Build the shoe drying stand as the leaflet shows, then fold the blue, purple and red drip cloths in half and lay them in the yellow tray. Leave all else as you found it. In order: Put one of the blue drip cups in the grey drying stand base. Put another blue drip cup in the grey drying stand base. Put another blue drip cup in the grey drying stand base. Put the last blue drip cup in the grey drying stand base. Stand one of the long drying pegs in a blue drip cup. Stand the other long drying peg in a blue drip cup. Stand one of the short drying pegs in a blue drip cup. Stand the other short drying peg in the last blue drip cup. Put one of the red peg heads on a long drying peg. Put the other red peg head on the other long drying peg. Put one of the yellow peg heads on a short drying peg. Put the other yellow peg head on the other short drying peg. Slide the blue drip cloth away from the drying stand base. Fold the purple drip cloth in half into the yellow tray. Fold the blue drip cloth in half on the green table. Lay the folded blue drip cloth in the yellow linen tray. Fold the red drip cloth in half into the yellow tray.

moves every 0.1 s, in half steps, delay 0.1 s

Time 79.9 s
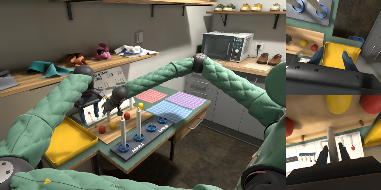C525 R446647503452576544432500426024e589571515 L441619436500600501432501426060e440577310

R503496499
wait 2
R503494499
R503490499
R503482499
R503476499
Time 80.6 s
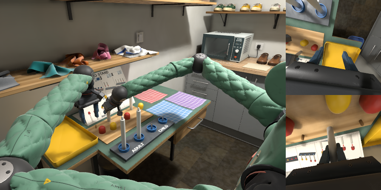C525 R445646503453576544433500426021e589571515 L441619436500600501432501426060e440577310

R504470500
R504466500
R512460500
R523458500
R538462502
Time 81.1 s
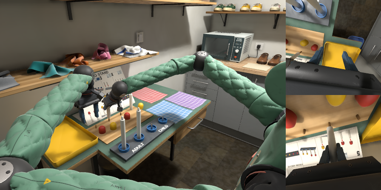C525 R446639503453576544432500426021e591567515 L441619436500600501432501426060e440577310

R554470504
R568478507
R575486511
R577492511e555498521
R579492507
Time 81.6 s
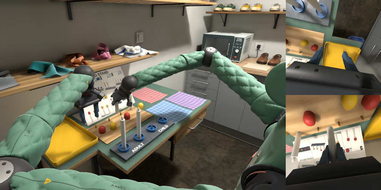C525 R459632504452576544433500426021e605563520 L441619436500600501432501426060e440577310

R575492498
R573494487
R570496472
R566496460
R566498455e525496505
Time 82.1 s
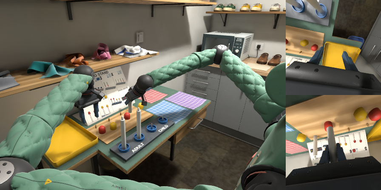C525 R481631502452576544433500426021e622561525 L441619436500600501432501426060e440577309

R563498456e523494504
R562496450e520496502
R561498448e515498502
R558498448e513496501
R555496449
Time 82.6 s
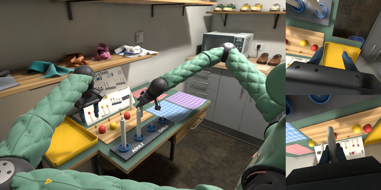C525 R497631490452576544433500426021e631558525 L441619436500600501432501426060e440577310

R550500455
R538502467
R530504476
R523504481
R515502486
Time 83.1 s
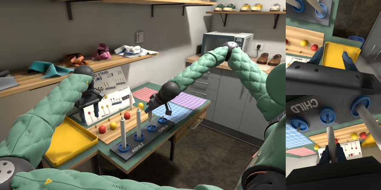C525 R510632478452576544432500426021e634557526 L441619436500600501432501426060e440577310

R511500490
hold
hold
hold
R503500499
R503502499
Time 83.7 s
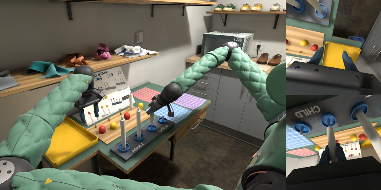C525 R512632476453576544432500426021e635557526 L441619436500600501432501426060e440577310

R503506499
R504510500
R504514500
R503516499
R503520499e486510501
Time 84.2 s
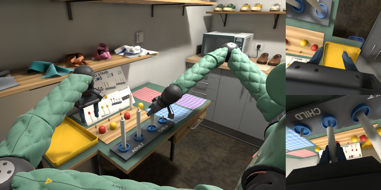C525 R512635476452576544432500426021e634559526 L441619436500600501432501426060e440577310

R504524498e485512503
R504522498
R504522498
R503518499
R503510499
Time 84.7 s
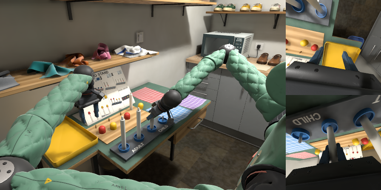C525 R512642476452576544432500426021e632561527 L441619436500600501432501426060e440577310

R503506499
R503506499
R503506499
R503510499
R503512499
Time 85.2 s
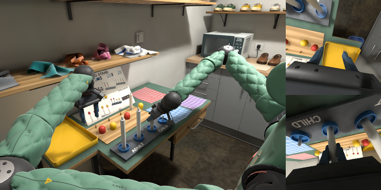C525 R512644476452576544433500426021e631563527 L441619436500600501432501426060e440577310

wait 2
R503508499
R504502498498500499525
R504500498
hold
R503496499
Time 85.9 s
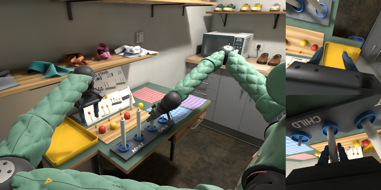C525 R512644476453576544433500426027e631563527 L441619436500600501432501426060e440577310

hold
hold
hold
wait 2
R503492499
R503486499
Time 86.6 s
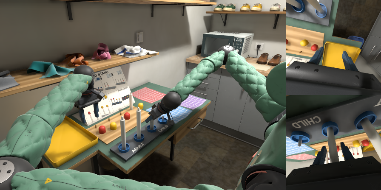C525 R512644476453577543433500426046e631563527 L441619436500600501432501426060e440577310

R503478499
R503468499502500501503
R504456498
R504448498500500500500e508476491
R503442499
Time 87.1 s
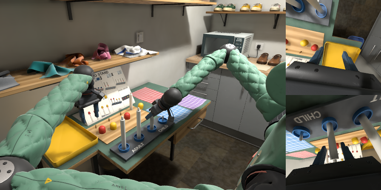C525 R512637476452576544433500426049e633560527 L441619436500600501432501426060e440577310

R503438499
R503436499
R502442508
R499462537e522498502
R495482564e530512508
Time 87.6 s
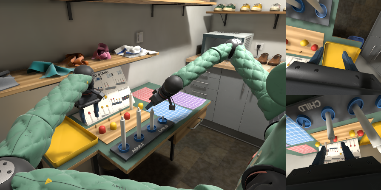C525 R513623476452576544433500426049e638552524 L441619436500600501432501426060e440577310

R490496576e527524513
R487504578e518528513
R481512572
R477518567
R475520566
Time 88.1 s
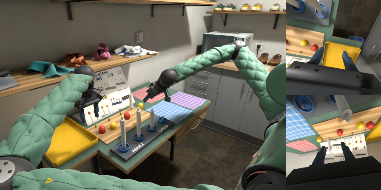C525 R509621496453577543433500426049e646557527 L441619436500600501432500426060e440577310

R473520565
R472520567e486522508
R472522567
R471526562
R470532559
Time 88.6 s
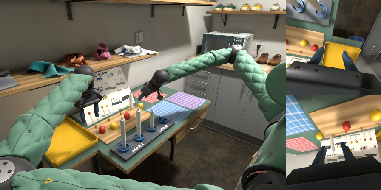C525 R501628514453577543433500426049e645563529 L441619436500600501432500426060e440577310

R467538552
R463542548500500500497e456528504
R464542541e454526503
R464536537502500501496e457526502
R470526531
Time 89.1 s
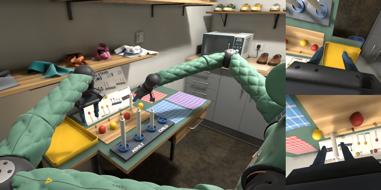C525 R491639529453577543433500426046e638569530 L441619436500600501432500426060e440577310

R475514523
R479508520
R479508520
R480508518
R481508517499500502497
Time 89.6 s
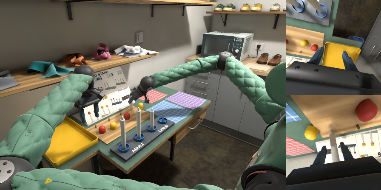C525 R483645536453577544432501426045e631573530 L441619436500600501432500426060e440577309

R485506514
R489504510
R493500508
R497498505
hold
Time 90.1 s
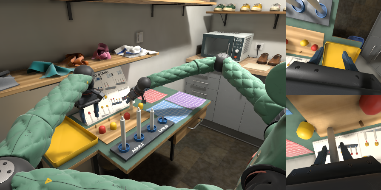C525 R479647540453577543432500426042e628575530 L441619436500600501432501426060e440577309

hold
hold
R501496498500500500460
R501496498500500500460
R503498499500500500462
R503498499
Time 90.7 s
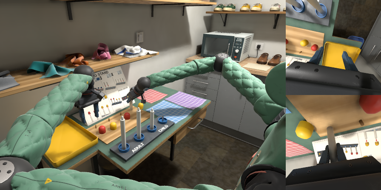C525 R479647540453577543432500426021e627575530 L441619436500600501432501426060e440577309

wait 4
R502494501
R502488501
R501480498
R502474497
R505468496e489490496
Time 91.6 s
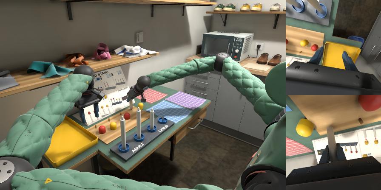C525 R478645540453577543433500426021e628574530 L441619436500600501432501426060e440577309

R509466493e491486495
R523466481
R537472468
R547476460
R552478454
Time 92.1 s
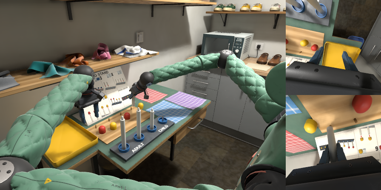C525 R484637535452576543432500426021e632569530 L441619436500600501432501426060e440577309

R557480455
R558484453e532492500
R562484450
R563482449
R562486450
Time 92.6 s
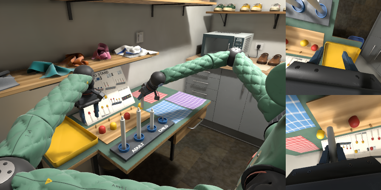C525 R500633522452576543432500426021e645566530 L441619436500600501432501426060e440577309

R562490450
R560494449e528498500
R560496449e526498499
R563496449e529500498
R561498452
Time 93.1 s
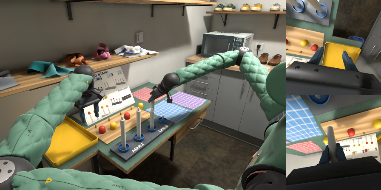C525 R516631509452576543432500426021e657565530 L441619436500600501432501426060e440577310

R554498455
R543500463
R533504471
R525504477
R517502482
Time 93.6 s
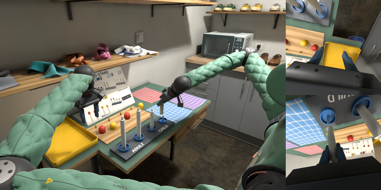C525 R529632499452577543432500426021e665566530 L441619436500600501432500426060e440577310

R511500490e493498500
R506498494
hold
hold
hold
hold
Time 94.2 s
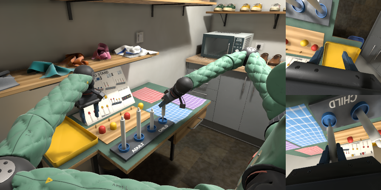C525 R530632497453577543432500426021e666566530 L441619436500600501432500426060e440577310

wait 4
R499500497
R499502497
R501506498
R501510498
R501514498
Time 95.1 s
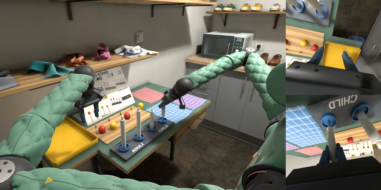C525 R530634497453577543432500426021e666566530 L441619436500600501432500426060e440577310

R501516498
R501518498
R501522498
R501524498
R501522498
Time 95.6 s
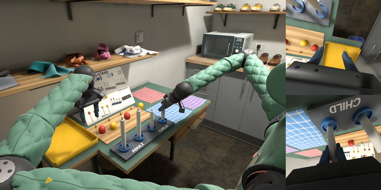C525 R530639497453577543432500426021e664569531 L441619436500600501432500426060e440577310

R503516499
R503510499
R501506498
R501506498e487498499
R501508498e487498499
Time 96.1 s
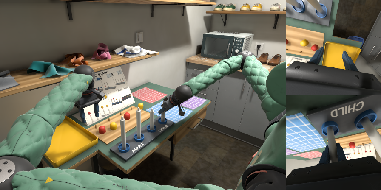C525 R530644497452576543432500426021e664572532 L441619436500600501432500426060e440577310

R500510500e487508502
R500512500
R500514500
R500514500500500500500
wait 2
R500508500
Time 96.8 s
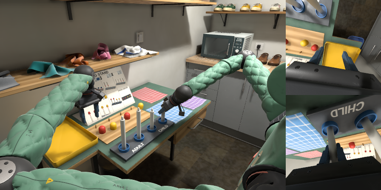C525 R530644497452576544433500426021e663571531 L441619436500600501432501426060e440577310

R501502498500500500525
R501500498
hold
R501496498
hold
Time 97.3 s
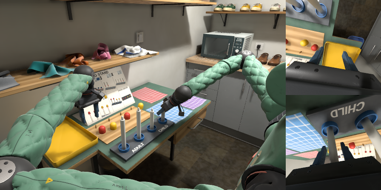C525 R530644497453576544433500426046e663571531 L441619436500600500432500426060e440577310

hold
hold
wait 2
R503490499 L501504505
R503482499 L504510514
R501470498 L507520527
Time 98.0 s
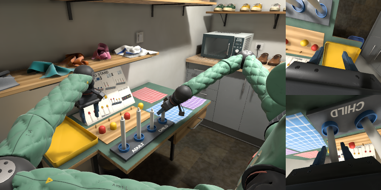C525 R530644497452576544433500426046e664571531 L441619436500600501432500426060e440577310

R502456497500500500503 L508530542500500500497
R502446497 L509540552
R504442498e501478491 L510544557
R502440497e502476492 L509544559
R499440497e502474492 L510546557502500501497
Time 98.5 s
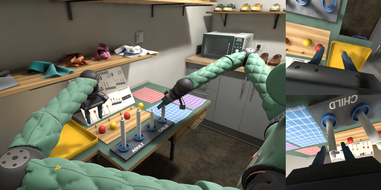C525 R530632497453577544433500426049e666566530 L443629449500600500432500426057e439581322

R496446500497500498500 L509546559
R487458502492500493504 L509544556
R472472509488500486500 L505542547500500500500e507520562
R457486514483500481503 L500536535
R450490514482500480500 L497534528
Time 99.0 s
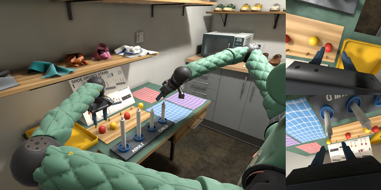C525 R527620498457581539433500426053e665559527 L445642464500600500432500426054e440585337

R452494514482500480500 L498534522
R453504509483500478500 L499528518
R450518506483500478500 L498526511
R447528504482500480500e410510498 L500526504
R448532502482500480503e411514497 L500526500
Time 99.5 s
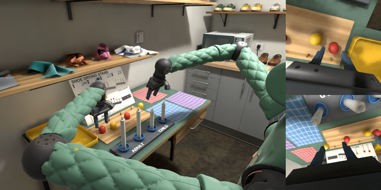C525 R513621502475594523433500426056e647557527 L444651471500600500432500426054e441590344

R448534502482500480500e407522496 L501524498
R448532502482500480504e408526495 L502524497
R452530502483500481500 L502522497
R461526500486500485500 L501518498
R472516500490500489500 L501512498
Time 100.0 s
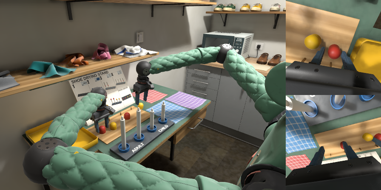C525 R499631503494600506433501426060e626561525 L444659471500600500432500426054e441593344

R486510501492500493500 L501506498
R494502499
hold
hold
hold
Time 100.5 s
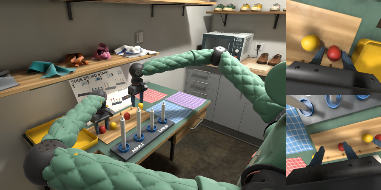C525 R494634503500600500433500426060e619563525 L444661471500600500432500426054e441594344

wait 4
L502498497
hold
hold
hold
L501496498500500500493
hold
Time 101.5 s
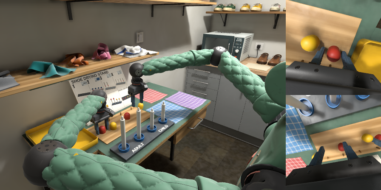C525 R494634503500600500433500426060e619563525 L444661471500600500432500426054e441594344

hold
L501496498500500500493
hold
L502496501500500500493
hold
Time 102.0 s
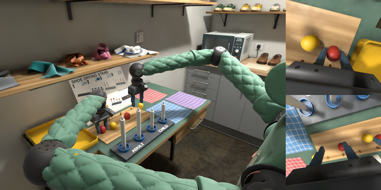C525 R494634503500600500433500426060e619563525 L444661471500600500432500426040e441594344

L501498498502500501493
hold
hold
hold
L503492499
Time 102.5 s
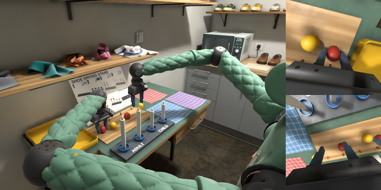C525 R494634503500600500433500426060e619563525 L444661471500600501432501426039e441594344

L504486498
L504474498
L506464494
L510448487
L517438480e502474497
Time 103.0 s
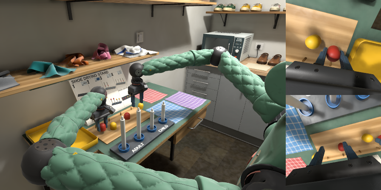C525 R494634503500600500433500426060e619563525 L445655470500600501432501426039e441592343

L523432472
L526430467
L525430466498500499500
L525430469
L528430468
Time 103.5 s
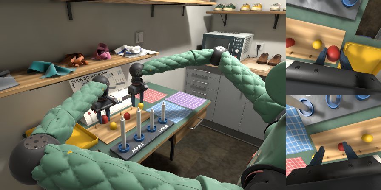C525 R494634503500600500433500426060e619563525 L451637462500600501432500426039e440584336

L529432466
L529430466e505470484
L529430466
L530432464
L533438464
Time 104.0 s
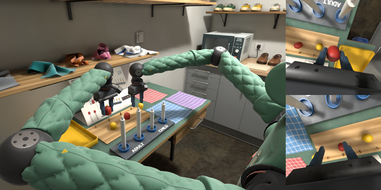C525 R494634503500600500433500426060e619564525 L459619453500600500432500426039e441574328

L541448457
L549464448
L550472446e501490470
L549476448
L543488458
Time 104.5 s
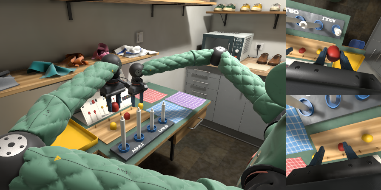C525 R494634503500600500433500426060e619564525 L469609442500600501432500426039e442569319

L538500467
R502498501 L530506473
L525504477
L518500485
L512500491
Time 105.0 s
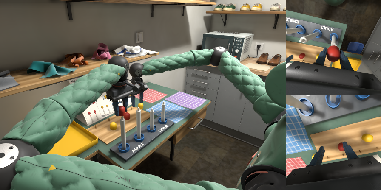C525 R494634503500600500433500426060e619564525 L478609433500600500432500426039e442569313

L508498495
hold
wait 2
L503500499500500500490
L503502499
L501504498
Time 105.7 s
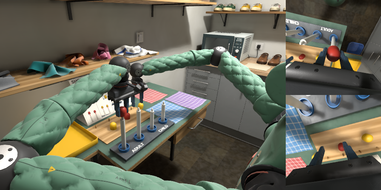C525 R494634503500600500433500426060e619564525 L480609431500600500432500426039e442569312

L500506500e498506508
L502510501e498504508
L503510499
L501512498
L501510498
